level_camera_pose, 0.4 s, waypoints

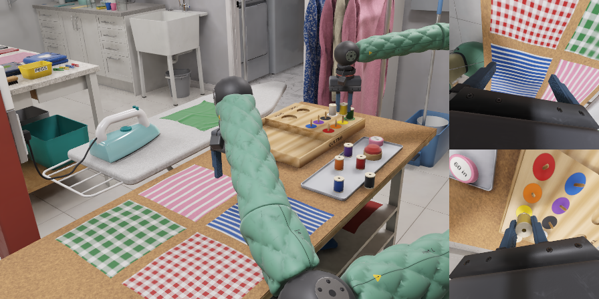R 414 608 1621, 0 100 1, -99 0 14, 29. L 2 524 954, 0 100 0, -75 0 66, 110. Base. Camera 706, -2 42 91, 100 5 0
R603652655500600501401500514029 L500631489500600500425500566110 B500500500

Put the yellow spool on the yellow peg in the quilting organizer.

R603655655500600500401500514023
